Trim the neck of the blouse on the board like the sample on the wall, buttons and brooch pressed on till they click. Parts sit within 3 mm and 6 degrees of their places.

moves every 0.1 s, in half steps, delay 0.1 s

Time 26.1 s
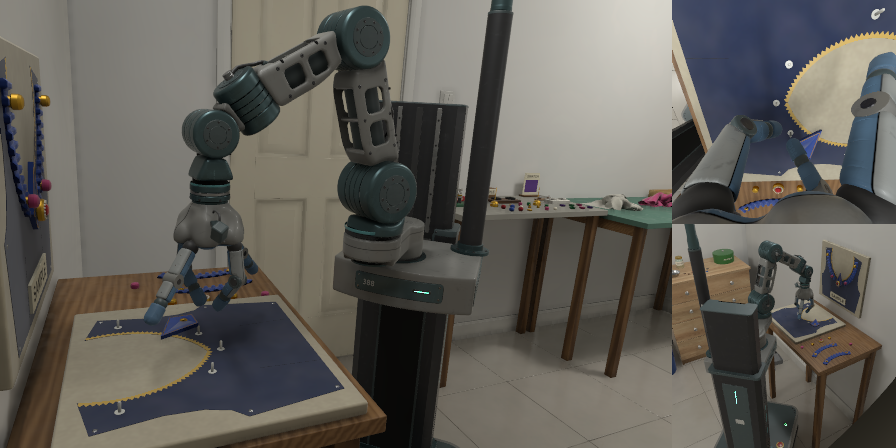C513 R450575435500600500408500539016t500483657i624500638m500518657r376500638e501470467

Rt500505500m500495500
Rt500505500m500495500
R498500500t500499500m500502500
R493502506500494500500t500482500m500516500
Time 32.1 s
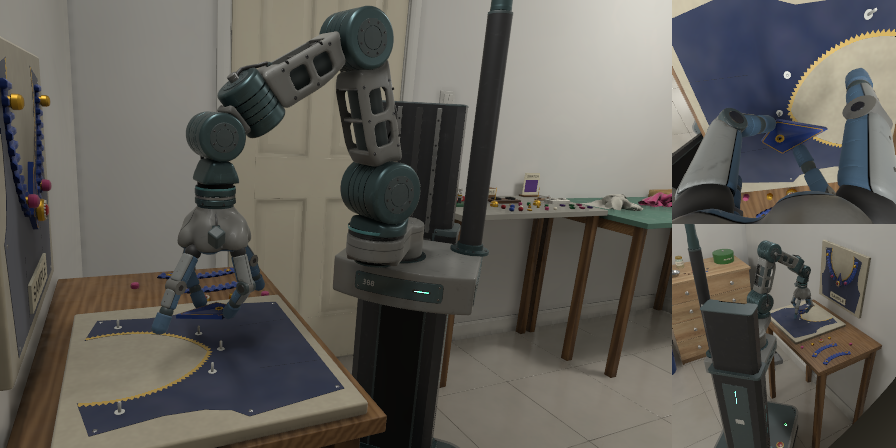C513 R454576432500600500414500551041t500472657i606500651m500532657r395500651e503470465

hold
hold
R502500500
hold
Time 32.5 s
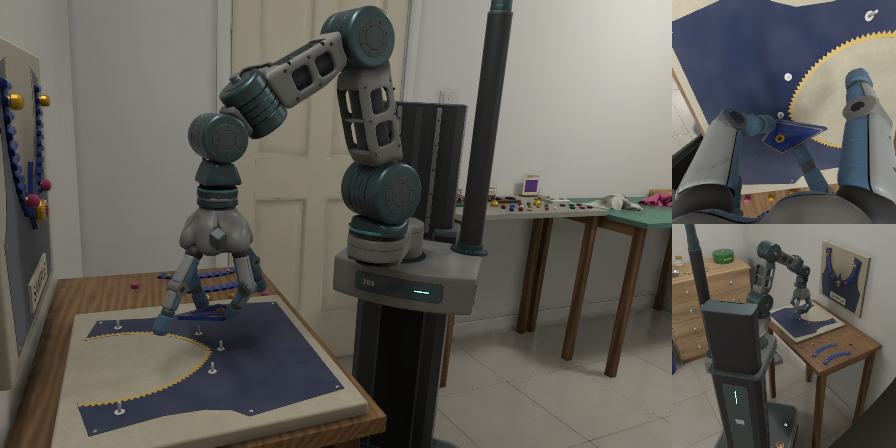C513 R454576431500600500414500551041t500472657i606500651m500532657r395500651e503470465

hold
hold
R500512498500502500500
R501524494
R504536489
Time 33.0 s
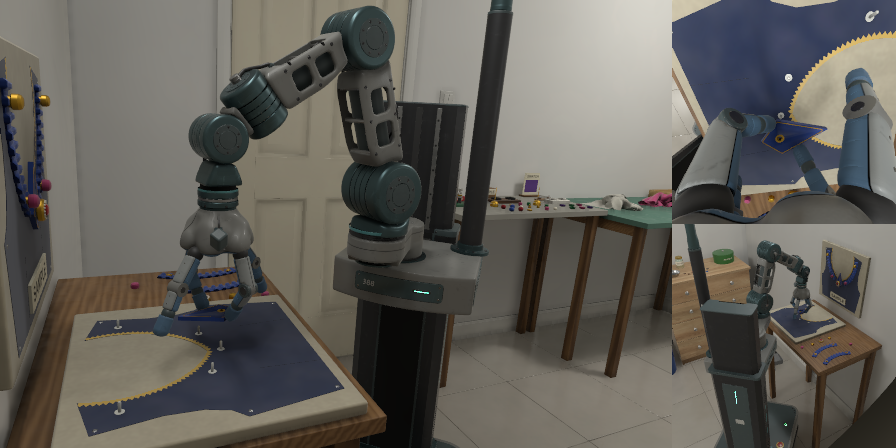C513 R455577431500600500414500552041t500472657i606500651m500532657r395500651e503470464

R504542489
R503538493
R500528498
R500520500
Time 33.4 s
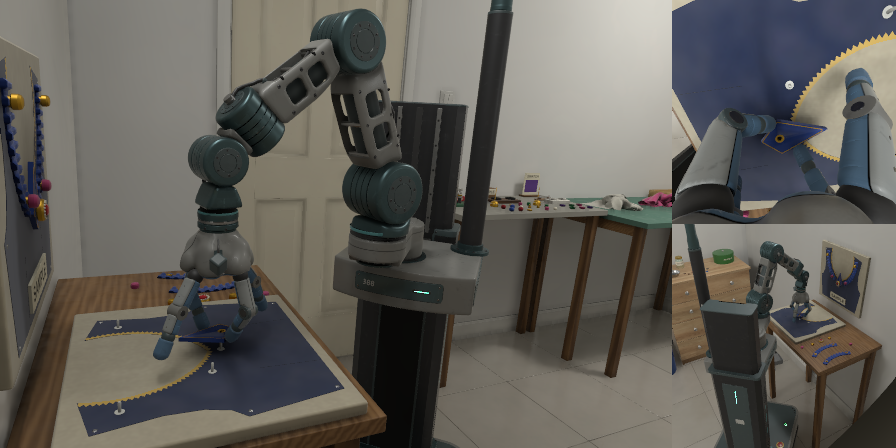C513 R455585429500600500415500552041t500472657i606500651m500531657r395500651e499472461

R500516500
R500514500
R500514500
hold
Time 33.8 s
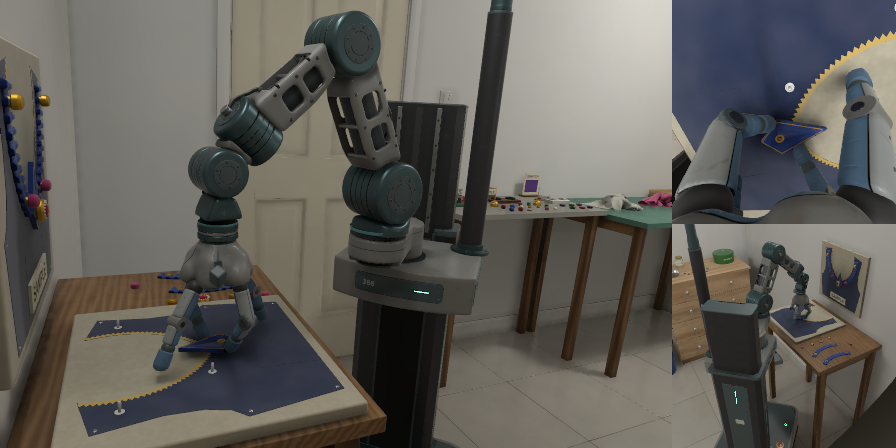C513 R455589429500600500415500552041t500472657i606500652m500531657r395500651e497473459

hold
hold
R500502500t500503499m500494498
Rt500501500m500498500
Rt500499500m500501500
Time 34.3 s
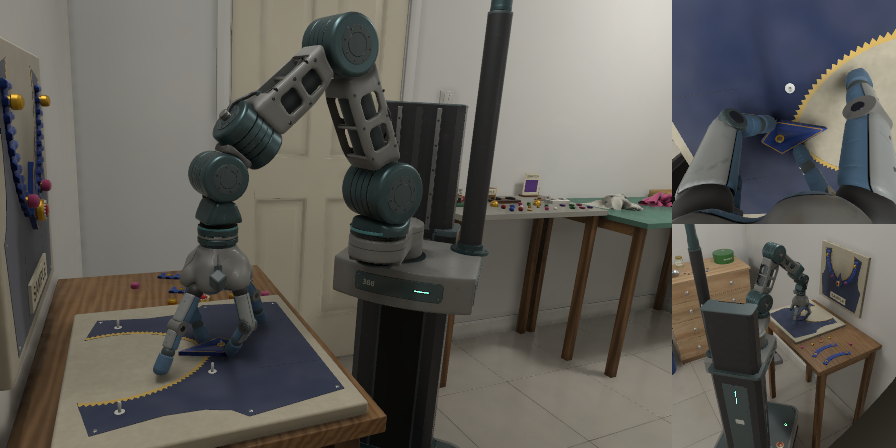C513 R455590429500600500415500552041t500472657i606500652m500531657r395500651e496474459

R500498500t500497500m500504500
R500488500t500495500m500505500
R499474504500502500500m500504500
R493460524500504500500t500496500i507500495m500502500r492500495
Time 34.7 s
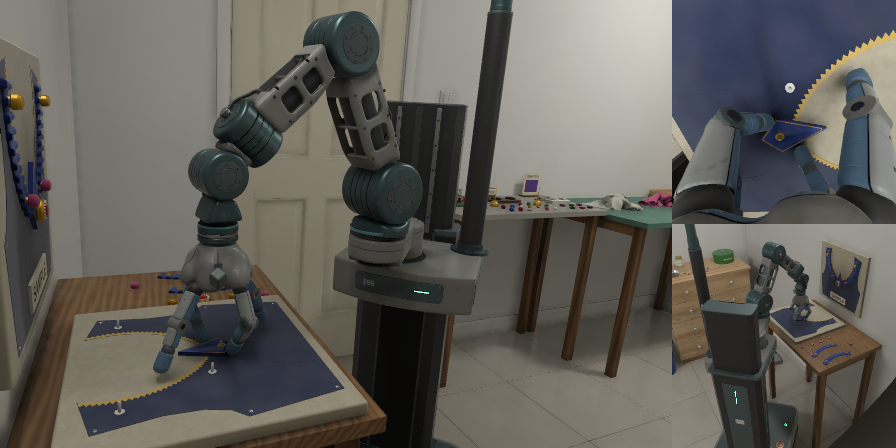C513 R455589429500600500415500552048t500468657i606500652m500535657r395500651e497474459

R486454552500508500500t500497500i512500491r489500493
R479466584500514500500i513500491r488500492
R472484608500520500500i511500491r490500493
R468498621500522500500i507500494r491500493
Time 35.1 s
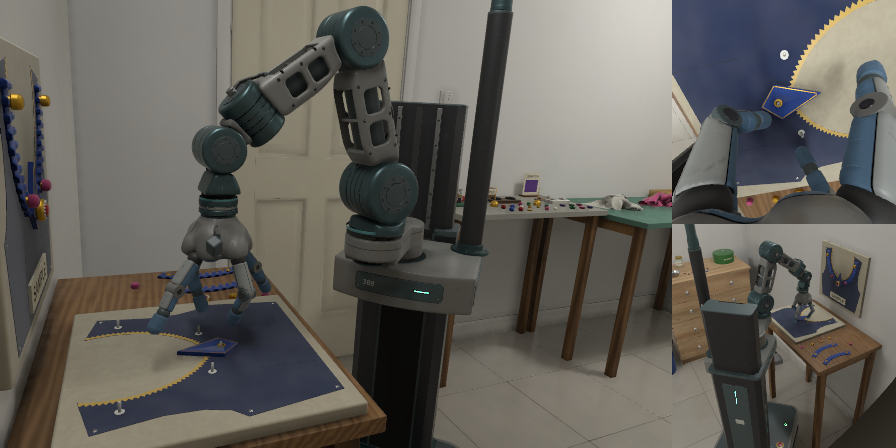C513 R452581442500600500419500558053t500464657i618500643m500536657r384500645e501470467

R467500623502522500500i504500496
R469500623502522500500
R469500623502522500500r498500498
R469500623500522500500t500499500i501500499
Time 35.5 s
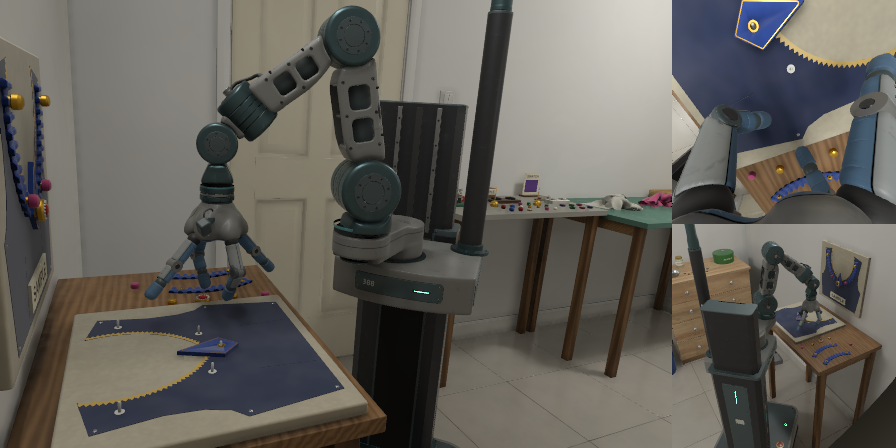C513 R446581464500600500428500569053t500464657i623500639m500536657r377500639e499468476

R468500621500522500500
R468500621502522500500
R470504619502520500500
R475516603502518500500
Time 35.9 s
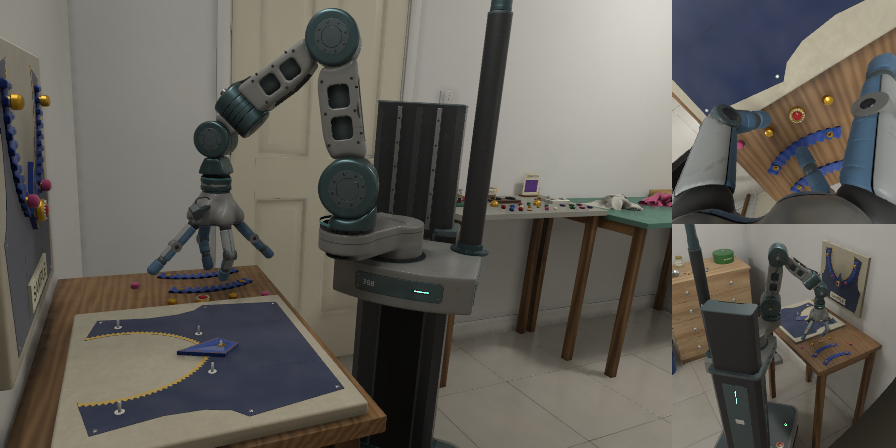C513 R439581493500600500441500581054t500463657i624500638m500536657r376500638e494468485

R480528580500514500500
R489530543500510500500
R495524515
R500516500
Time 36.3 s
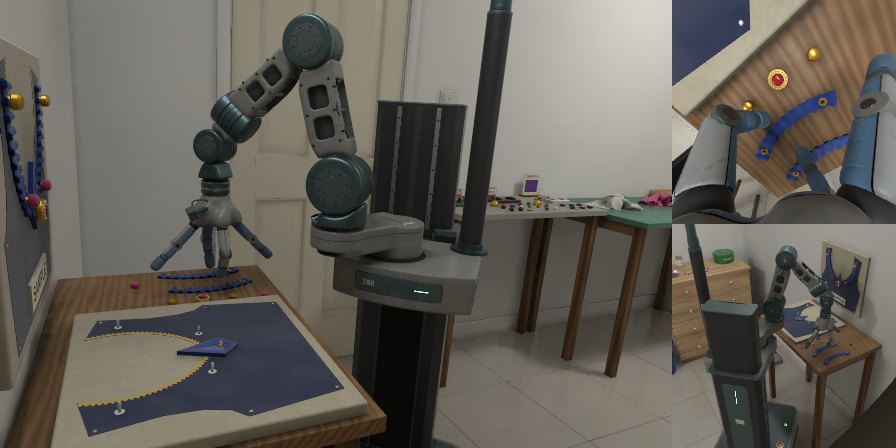C513 R435586507500600499448501586054t500463657i624500638m500536657r376500638e484470493

R500510498
R500504500
R500500500
hold
hold
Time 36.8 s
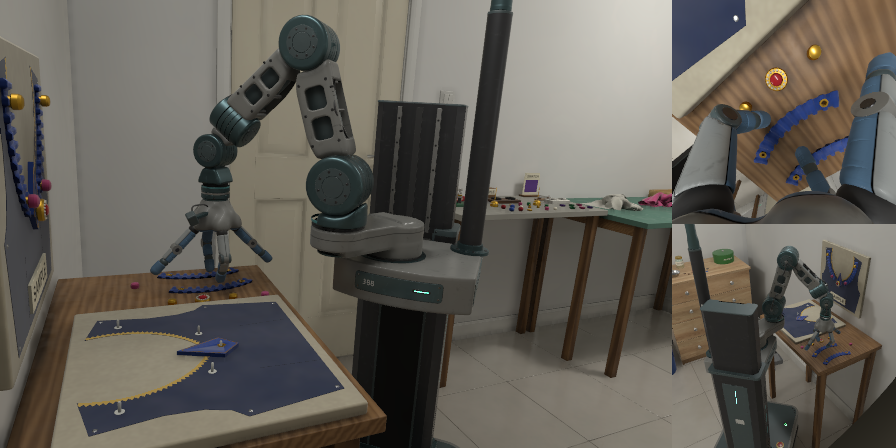C513 R435588507500600500448500586054t500463657i624500638m500536657r376500638e482470493

hold
R500514500t500504500m500496500
R500528500500502500500
R500532500t500504500m500496500
R502524500t500504500m500496500
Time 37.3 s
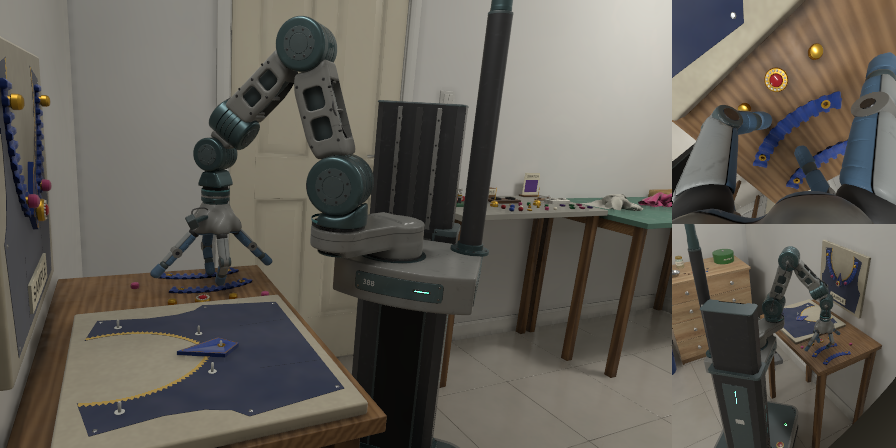C513 R435591507500600500449500586049t500466657i624500638m500534657r376500638e480471494

R502518500t500504500m500496500
R500512500t500504500m500496500
R498508500t500504500m500496500
Rt500504500m500496500
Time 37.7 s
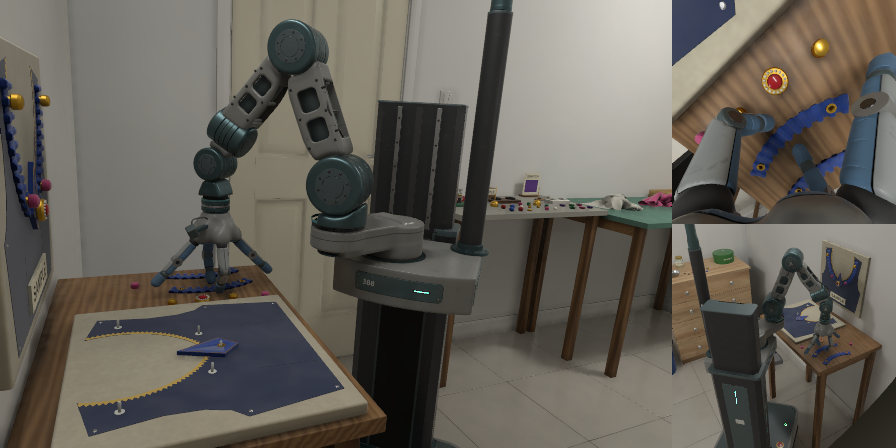C513 R435595507500600500449500586040t500471657i624500638m500529657r376500638e477472495

Rt500504500m500496500
Rt500504500m500496500
R502502500t500504500m500496500
R502504500t500504500m500496500
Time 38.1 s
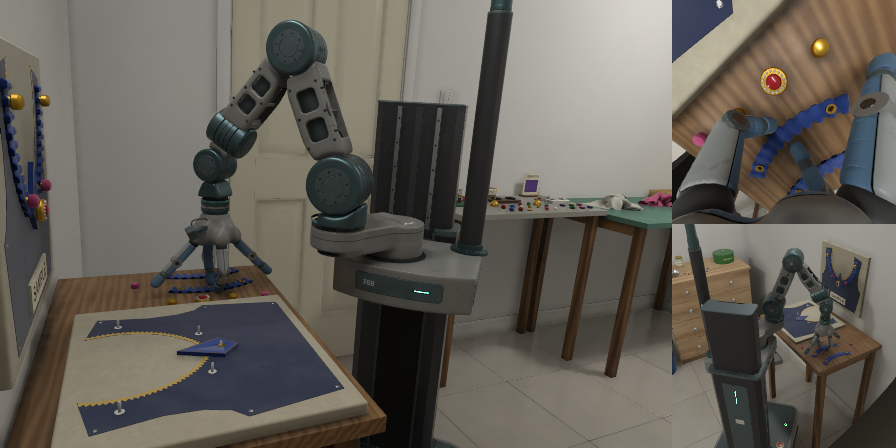C513 R435595507500600500449500586031t500475657i624500638m500525657r376500638e476472495

Rt500504500m500496500
Rt500504500m500496500
Rt500504500m500496500
Rt500500501m500501500
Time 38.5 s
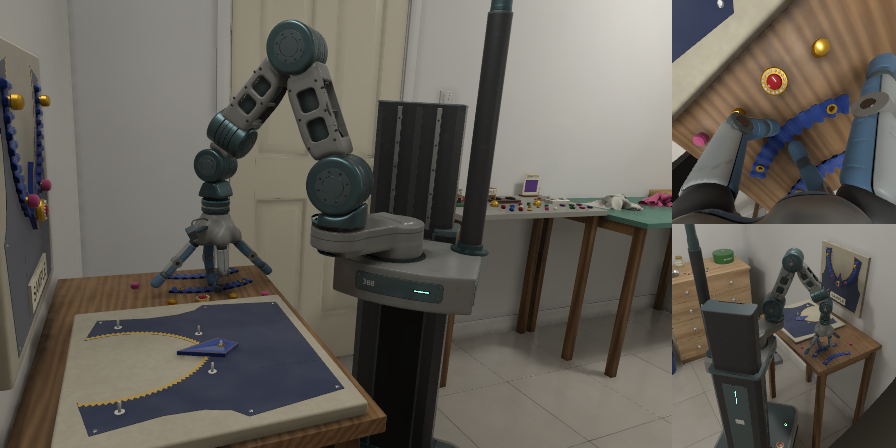C513 R435595507500600500449500586023t500480657i624500638m500522657r376500638e476472495

Rt500502499i499500500m500495498r501500500
R500504498t500504497i497500503m500492496r503500503
R500502500t500503498i494500505r506500505
R500500500t500504498i493500506r507500506
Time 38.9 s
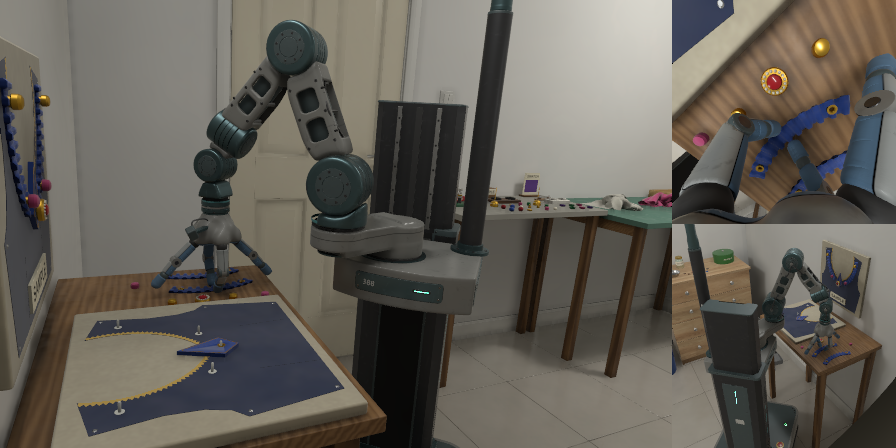C513 R435596507500600500449500586020t500481657i622500640m500520657r378500640e476472495

R500498500i493500505r507500505
R500496500i493500505m500494498r507500505
R500494500i493500505r507500505
R500488500i493500504r507500504
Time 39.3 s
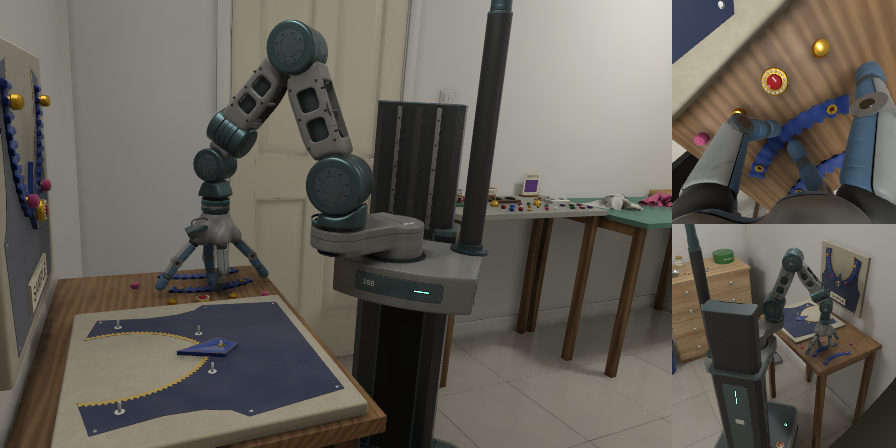C513 R435595507500600500449500586019t500481656i614500646m500520657r386500646e477472495

R500478500i494500504r506500504
R501458494i495500503r505500503
R501432484500498500500
R503428456502496500500
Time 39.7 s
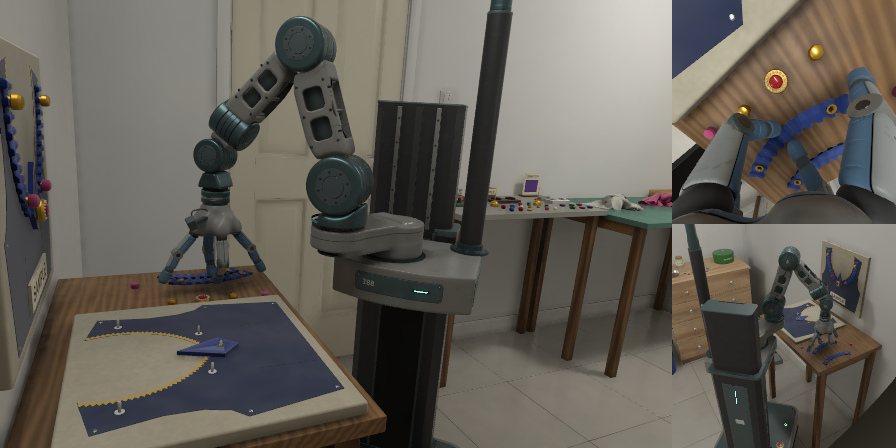C513 R435589506500600500449500586019t500482656i607500651m500520657r393500650e481471493

R507448415502492500500
R508472384500490498500
R510490371500488498500
R511498369500488500500
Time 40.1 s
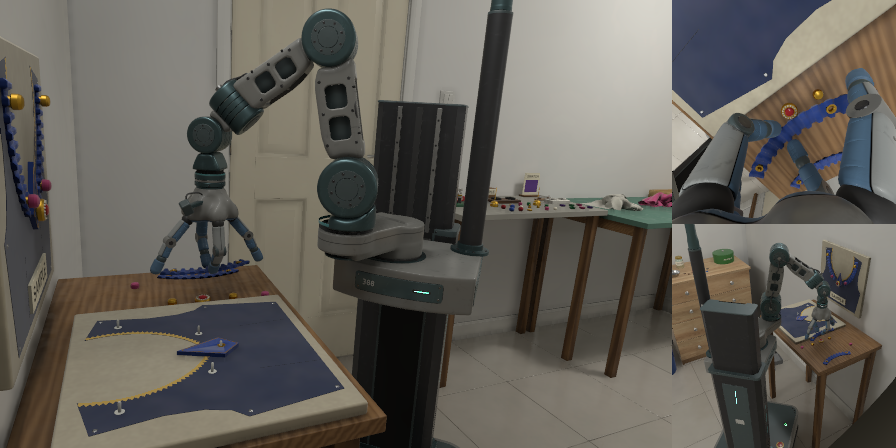C513 R437579488500600500444500583019t500482656i606500651m500519657r394500651e492468485

R511502367500488500500
R511500369498488500500
R510500371498488500500
R509500369498486500500
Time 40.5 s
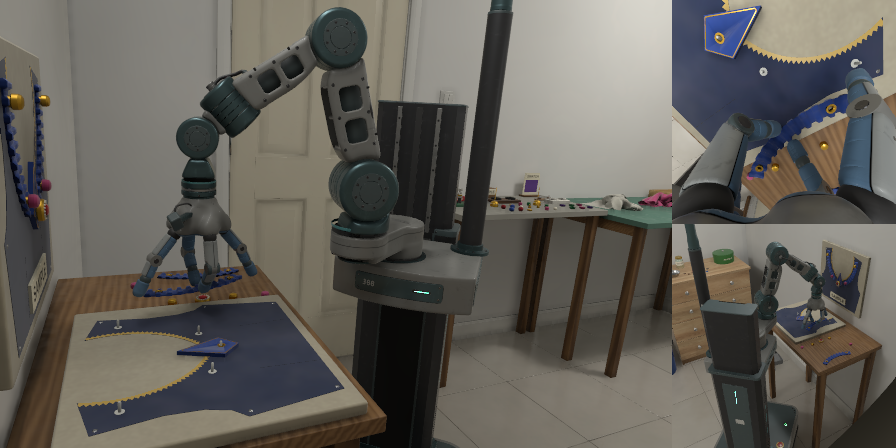C513 R439579460500600501437500578019t500482656i606500651m500519657r394500651e494470476

R511500369498486500500
R511500369498488500500
R509500369498488500500
R509500369500488500500
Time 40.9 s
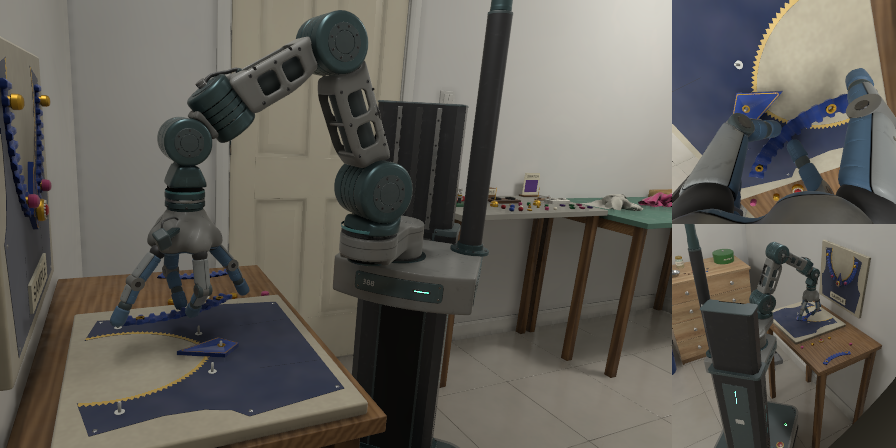C513 R441579433500600500430500572019t500482656i606500651m500519657r394500651e493473465

R510500371500488500500
R511500377498488500500
R509502390498490500500
R505504417498494500500
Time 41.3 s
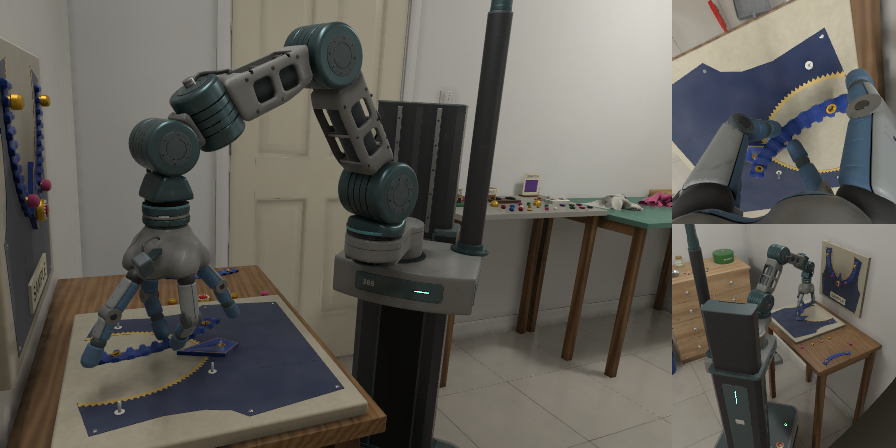C513 R443579407501600501425500566019t500482656i606500651m500519657r394500651e490479451

R502506451498496500500
R501504477
R500504490
hold
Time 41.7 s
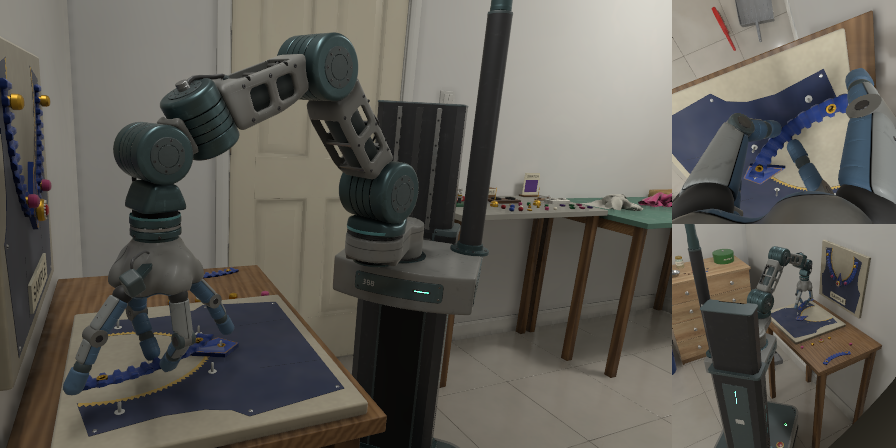C513 R444580397501600501423500564019t500482656i606500651m500519657r394500651e488484444

hold
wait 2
R500500500
hold
hold
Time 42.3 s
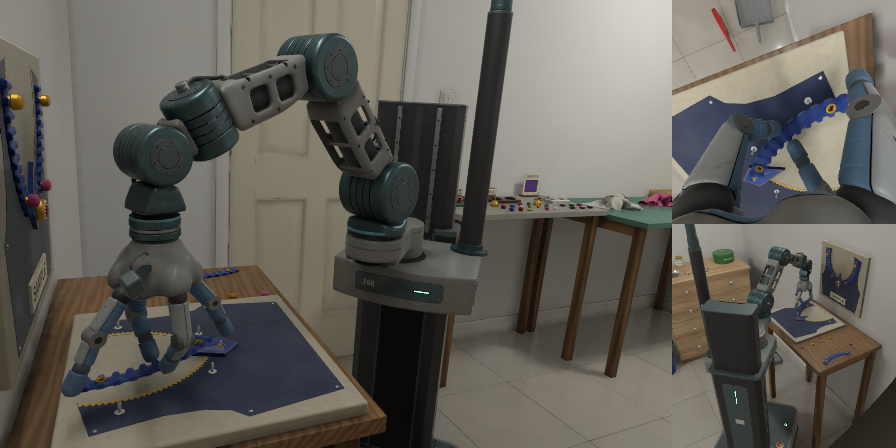C513 R444580397501600500423500564019t500482656i606500651m500519657r394500651e488484444

R513508501
R524518505500502502500
R526528505
R519532504
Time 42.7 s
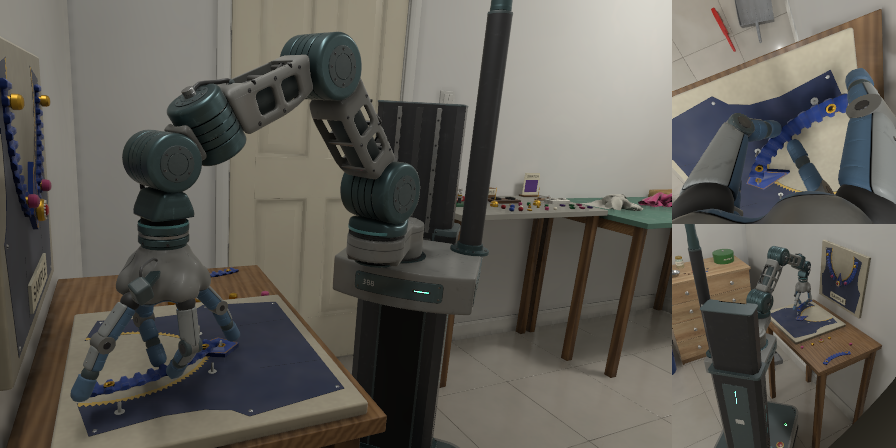C513 R447583397500600500423500564019t500482656i606500651m500519657r394500651e490483444

R511530502
R504522501
R502518500
R500516500
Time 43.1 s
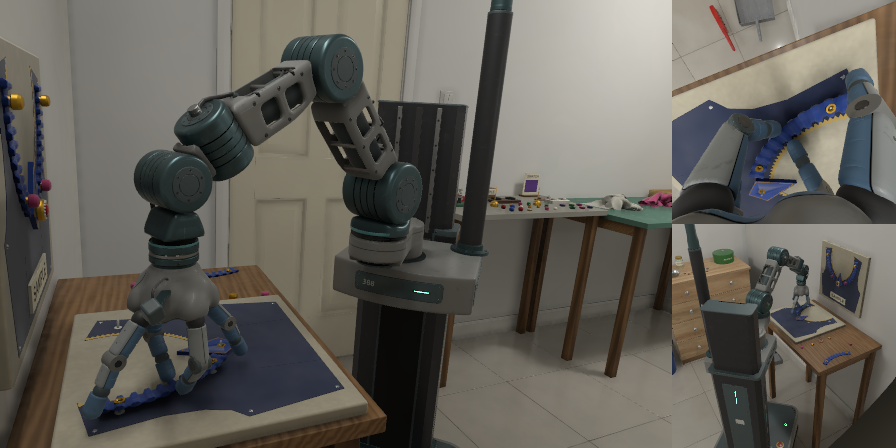C513 R449588398500600500424499564019t500482656i606500651m500519657r394500651e490484443

R500510500
Rt500503499i499500501m500494497r501500501
hold
hold
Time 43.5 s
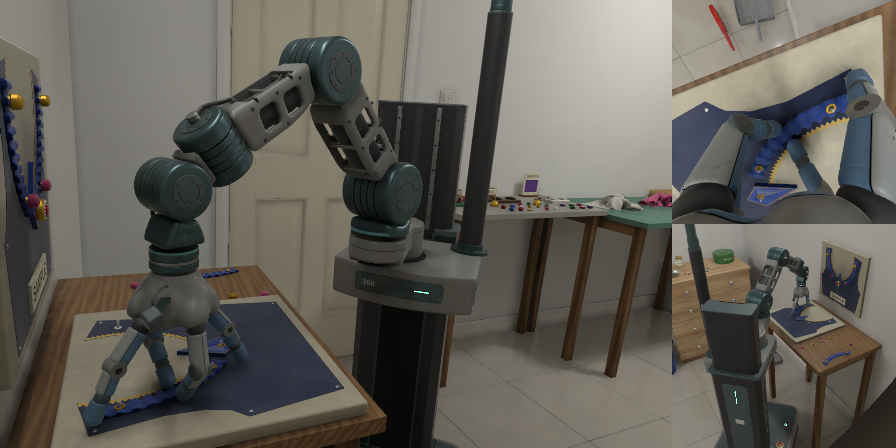C513 R449590398500600500424500564018t500482656i606500651m500519657r394500651e490485442

R500502500t500502500m500497499
Rt500501500i501500499m500500501r499500499
Rt500498499m500503500
R500498500t500495500m500504500
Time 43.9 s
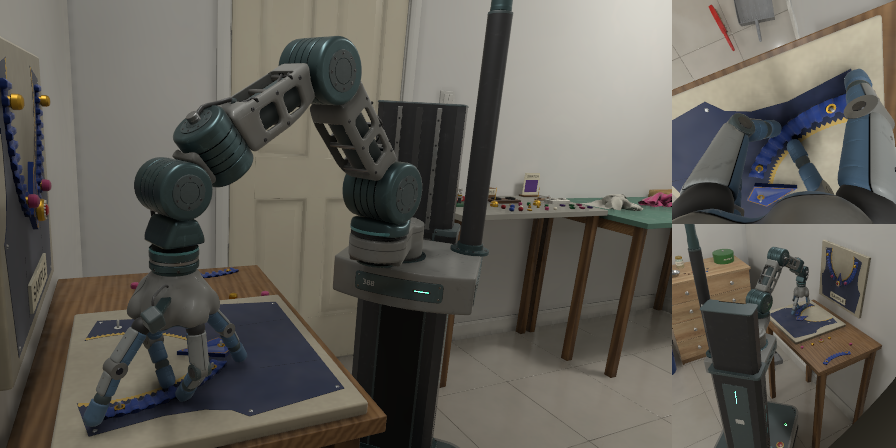C513 R449590398500600500424500564019t500482657i606500652m500520657r394500652e490485442

R500488500t500488500i505500497m500511500r495500497
R499474504t500485501i511500493m500515501r489500493
R495460524500502500500i514500491m500512500r488500492
R490454549500504500500i512500491m500507500r488500491
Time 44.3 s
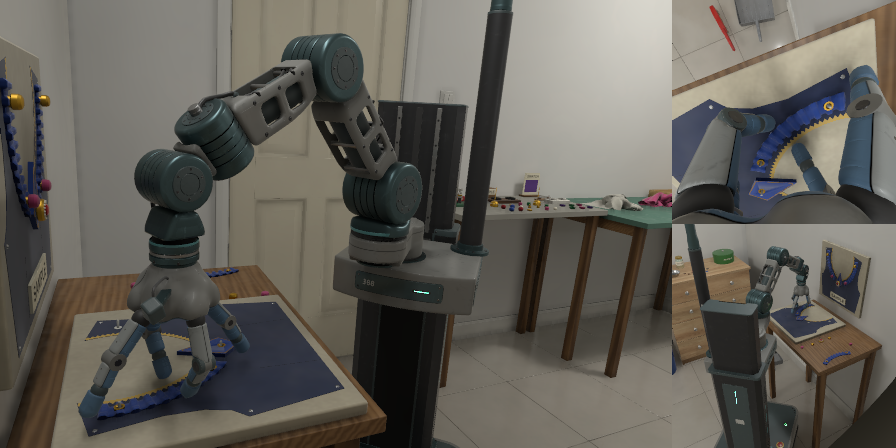C513 R449587398500600500424499564044t500468657i613500647m500531657r387500647e490484443

R483466583500508498500i508500493r492500493
R478484609500510498500r494500495
R472496620500512500500i503500497
R475500622500512500500
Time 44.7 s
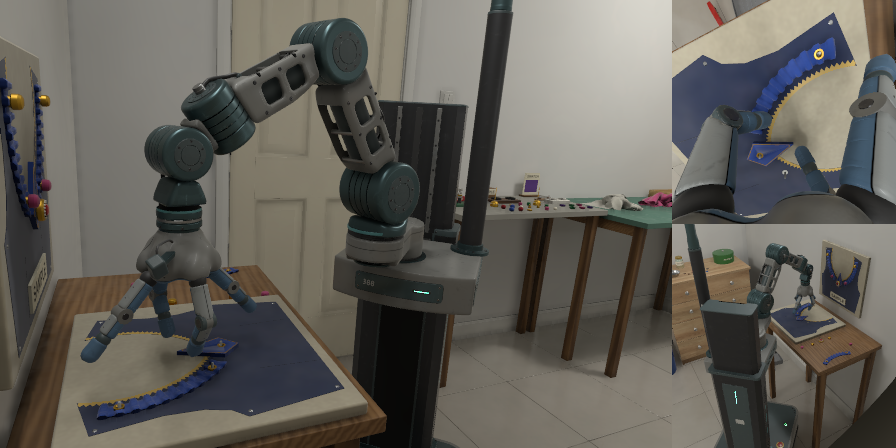C513 R445581416500600499427500569052t500465657i623500640m500535657r377500639e492477453

R475500622502514500500
R475500622502514500500
R475500622502512500500
R475500624502512500500
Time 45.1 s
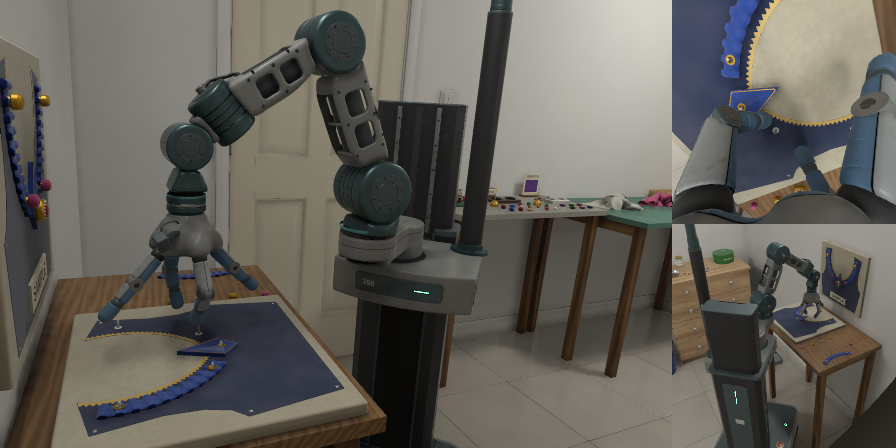C513 R440581442500600499434500575052t500465657i624500638m500535657r376500638e492473465

R475500622502512500500
R475500622500512500500
R475500622500512500500
R475500622502512500500
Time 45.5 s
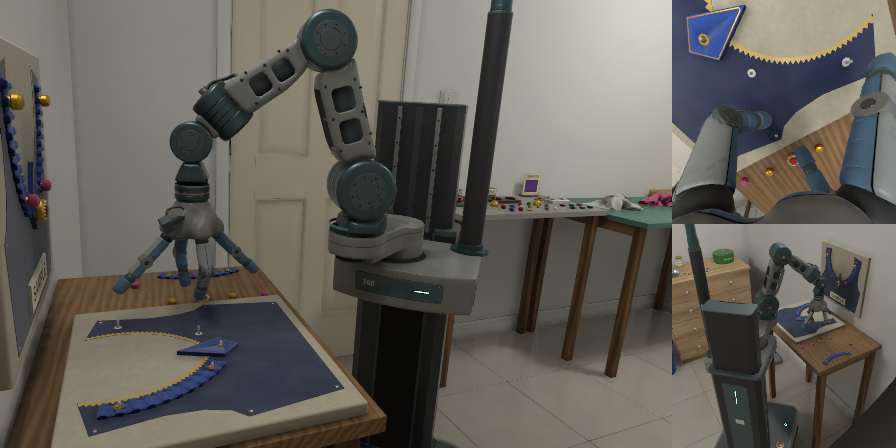C513 R434581467499600499441500581052t500465657i624500638m500535657r376500638e490470476

R475500622502512498500
R475500622502512500500
R475500622500514500500
R475500622500514500500
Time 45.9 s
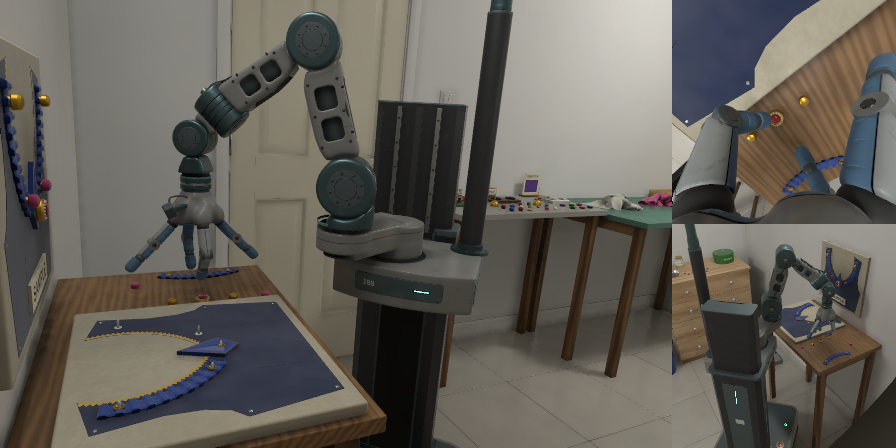C513 R429581493500600500448500585052t500465657i624500638m500535657r376500638e485470486

R475500622502512500500
R476504618502512500500
R480516600500510500500
R484528579500508500500
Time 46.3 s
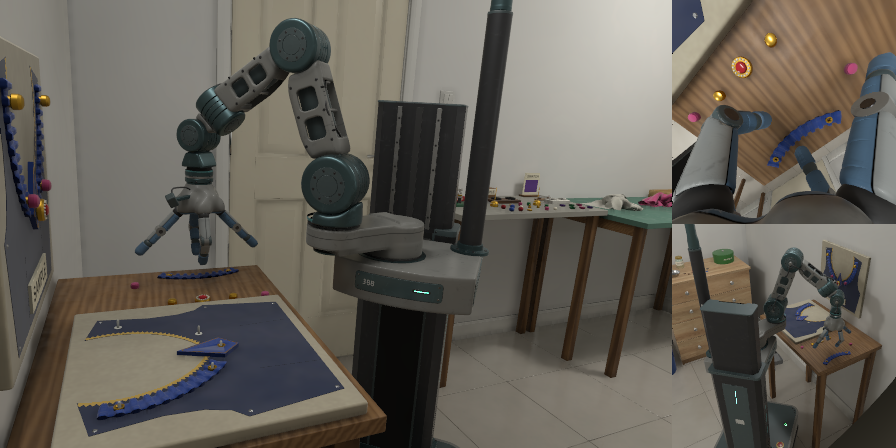C513 R424581515500600500455500589052t500465657i624500638m500535657r376500638e478471497

R491530545
R497524515
R500514500
R500508498
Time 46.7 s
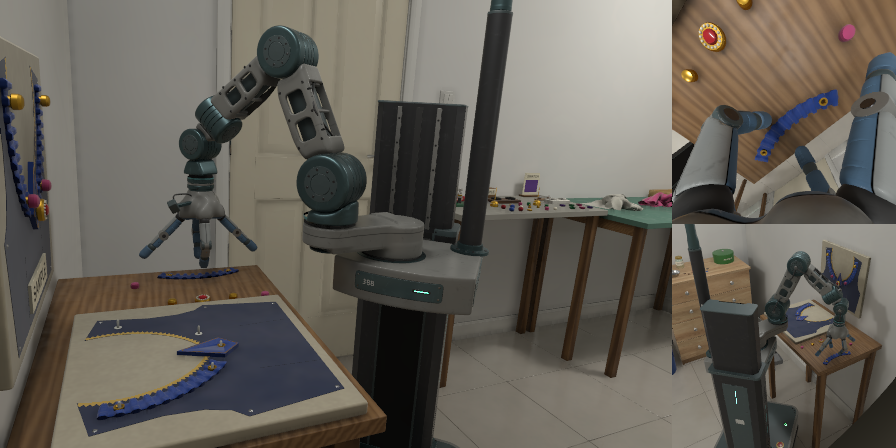C513 R422587526500600499458501591052t500465657i624500638m500535657r376500638e471473505

hold
R500502498
hold
R500500500
hold
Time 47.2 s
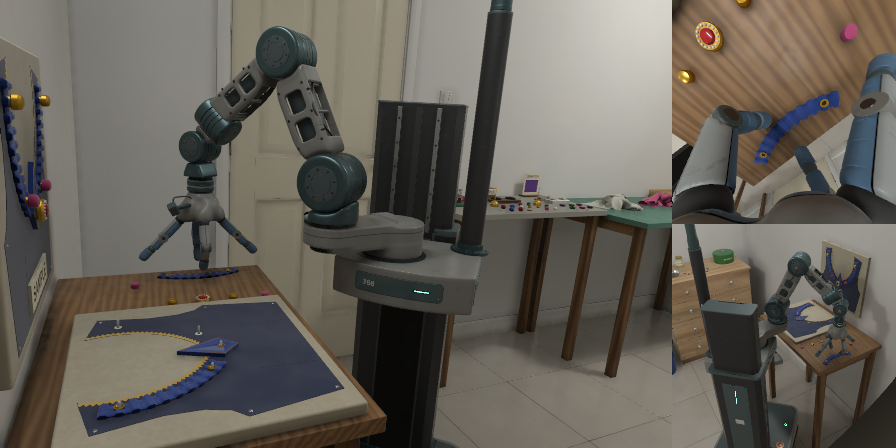C513 R422588525500600500458500591052t500465657i624500638m500535657r376500638e470474505

hold
R500514500500502500500t500505500m500496500
R500526498
R500530498t500505500m500496500
R500526500t500505500m500496500
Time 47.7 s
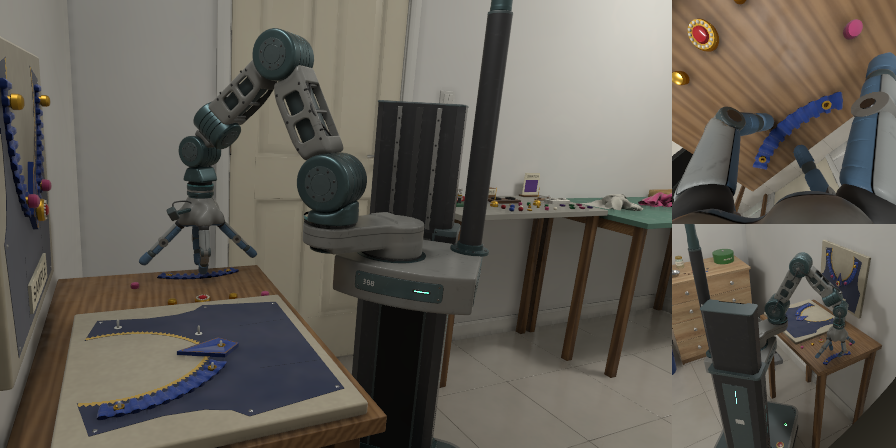C513 R422592525500600500459500591045t500469657i624500638m500532657r376500638e469475505

R502520500t500505500m500496500
R500512500t500505500m500496500
R500506500t500505500m500496500
R500504500t500505500m500496500
